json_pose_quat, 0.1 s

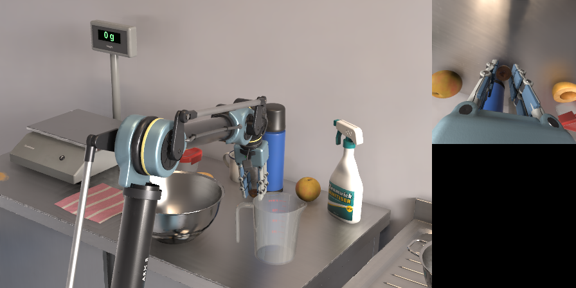R 1006 156 40, 22 5 -97, -23 97 -1, 33. Camera -567 -856 907, 75 55 -36, 59 -81 1
{"arm": {"position": [1.006, 0.156, 0.040], "rotation": [0.115, -0.115, 0.987, 0.010], "gripper": 0.033}}

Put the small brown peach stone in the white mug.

{"arm": {"position": [1.006, 0.169, 0.078], "rotation": [0.111, -0.133, 0.985, 0.003], "gripper": 0.031}}
